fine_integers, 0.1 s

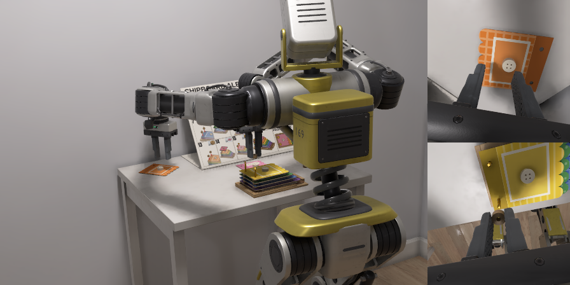R 248 85 130, 0 0 -100, 14 -99 0, 17. L 581 295 58, -1 -1 -100, 76 64 -1, 36. Base. Camera -1269 672 653, 92 -28 -29, -31 -95 -5
24791,8535,13030,31336,2212,-53,1659,58109,29457,5812,-13229,-28464,139,3623,0,0,0

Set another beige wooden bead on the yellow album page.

24734,8637,13031,31378,2206,-54,895,59512,30337,4612,-11849,-29070,4,3623,-21,1,0
